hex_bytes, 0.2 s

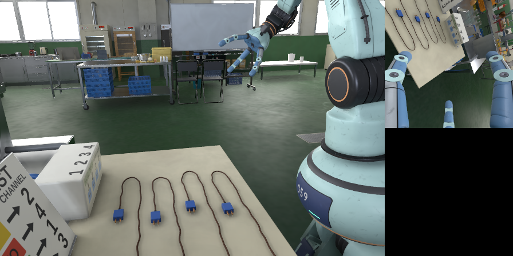R 147 92 972, -72 61 -32, -63 -38 68, 142, tips 0 -82 147, 71 41 147, -71 41 147. Base. Camera 445, -1 32 95, 100 2 0

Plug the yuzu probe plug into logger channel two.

80280A81D81480B7EF00080080D8007F380080080D800800800800800
